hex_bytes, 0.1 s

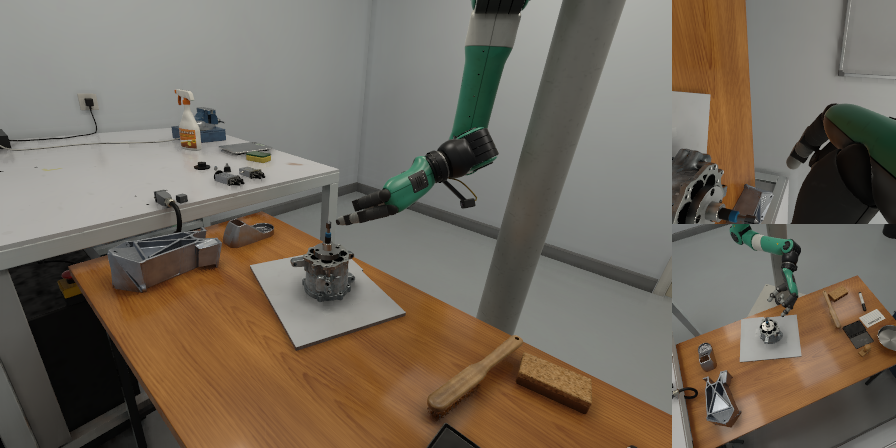R 62 276 687, -73 54 42, -51 -3 -86, 61, tips 22 2 154, 21 114 155, 9 54 92. Camera 1224, 2 41 91, 100 -6 0

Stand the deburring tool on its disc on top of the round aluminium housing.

7F27FF7F28008008007AA800800800800800800800800800
